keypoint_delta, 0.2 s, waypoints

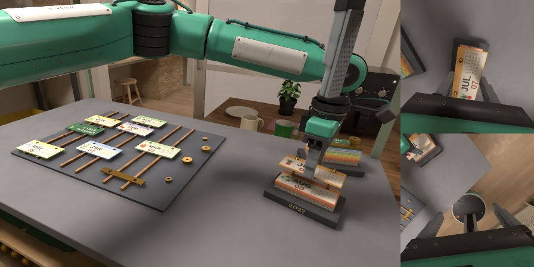R 159 53 178, 0 100 0, 51 0 -86, 110. L 260 288 454, 0 100 -1, -62 0 -78, 57. Base. Camera 387, 2 43 90, 100 -4 0

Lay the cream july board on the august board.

R500500500500500500500500500 L501507500506499508492499491 B500500500
